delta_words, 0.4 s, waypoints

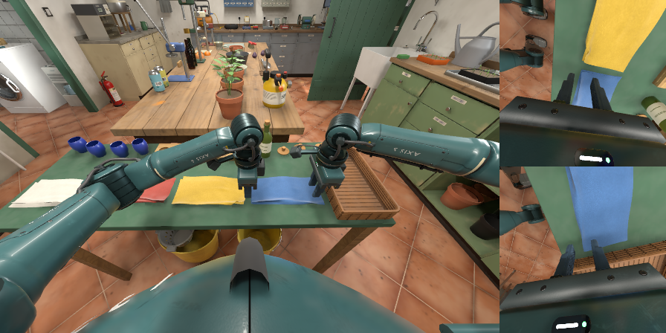R 199 408 315, 0 100 4, -2 -4 100, 31. L -6 408 312, 0 100 3, -1 -3 100, 31. Base. Head 0 45. Camera 1296, 0 71 71, 100 0 0

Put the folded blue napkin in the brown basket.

R right 26 down 18 away 1 tipnear 2 L right 26 down 18 tipnear 2 cw 1 B500500500 E501499
